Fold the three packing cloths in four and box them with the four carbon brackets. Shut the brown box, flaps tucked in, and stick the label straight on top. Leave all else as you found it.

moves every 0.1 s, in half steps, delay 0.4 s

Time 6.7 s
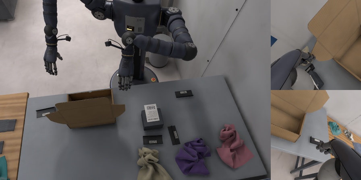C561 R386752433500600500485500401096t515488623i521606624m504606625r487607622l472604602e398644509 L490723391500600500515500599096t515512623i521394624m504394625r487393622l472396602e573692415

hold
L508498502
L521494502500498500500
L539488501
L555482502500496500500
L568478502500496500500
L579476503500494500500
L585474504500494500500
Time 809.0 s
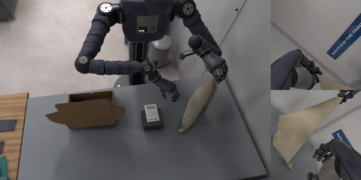C561 R555739374521588457591466475037t515521624i521572625m504573625r487573621l472575609e442697396 L606697375549566444485570569000t513460624i521451625m505451625r488453621l472451610e631736450

R534514554475492515500
R534516548475494515500e576500490
R533512541478494514500e574498494
R530510535481494511500e562500497
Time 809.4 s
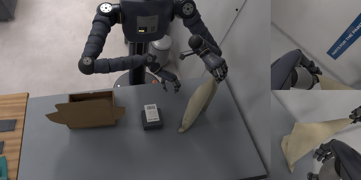C561 R558740387519582446596472491037t515521624i521572625m504573625r487573621l472575609e447697395 L606697375549566444485570569000t513460624i521451625m505451625r488453621l472451610e631736450

R521510526485496508500
R514506518488496505500
R506504510
R502500501499500502500
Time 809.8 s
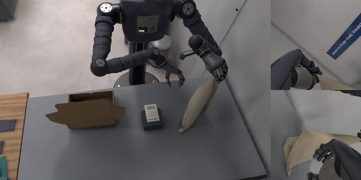C561 R565742396514573433598481500037t515521624i521572625m504573625r487573621l472575609e461698393 L606697375549566444485570569000t513460624i521451625m505451625r488453621l472451610e631736450

hold
hold
R501502503497500501500 L497498496500500496500
R501504503495500502500 L493498492500502491500
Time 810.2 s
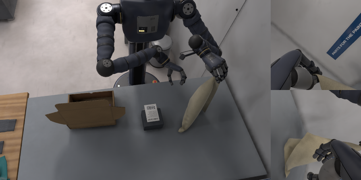C561 R568744399513569429599485503037t515521624i521572625m504573625r487573621l472575609e469699393 L606697375549566444485570569000t513460624i521451625m505451625r488453621l472451610e631736450

R501506503492502503500 L491496487499504484500
R502508501488502503500 L489494481500506478500
R504512502484502506500 L486494478500508473500
R504512502484502506500 L483492476501508471500
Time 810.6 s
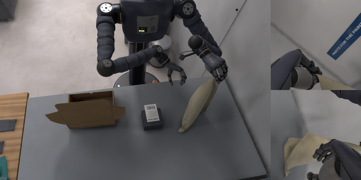C561 R568744399512568428599486503037t515521624i521572625m504573625r487573621l472575609e469699393 L606697375551565444486571569000t513460624i521451625m505451625r488453621l472451610e631736450

R504512502484504506500 L484492474500508469500
R504514502483504507500 L484492474500510469500
R504514502483502507500 L485494477500510469500
R504512502482502505500 L486494480500508469500e513482500
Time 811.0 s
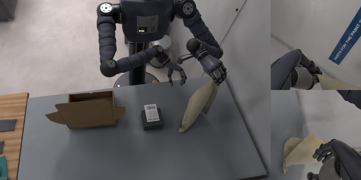C561 R568745399509563423599489503037t515521624i521572625m504573625r487573621l472575609e473700393 L604696371557557441499572570000t513460624i521451625m505451625r488453621l472451610e631734449

R504510502485502504500 L485494481502508468500
R504508502487502505500 L486496484504508469500
R503508499488502503500 L488498488506508470500
R504506500488502503500e513518506 L489496490508508470500
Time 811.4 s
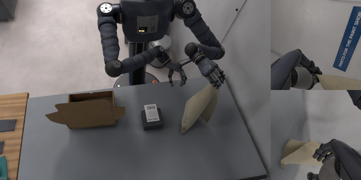C561 R569748399504552415600494501037t515521624i521572625m504573625r487573621l472575609e479702394 L601694365566541437522569569000t513460624i521451625m505451625r488453621l472451610e633731448

R504506500488502501500 L491498491508508470500
R504506500488502501500e507526508 L488498492509506469500
R504508497488502501500e505528509 L490498493509506469500
R504508497490502502500e505526509 L490498493510506469500
